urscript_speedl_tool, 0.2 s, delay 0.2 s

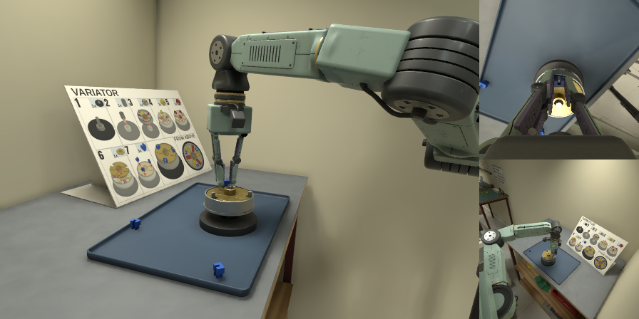R -19 176 628, 0 100 0, 97 0 25, 16. Base. Camera 273, 1 22 98, 100 -5 0

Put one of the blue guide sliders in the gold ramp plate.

speedl(in_tool([0.000, 0.000, 0.000, 0.00, 0.00, 0.00]), a=5)
rq_move(235)
set_base([0.000, 0.000, 0.00])
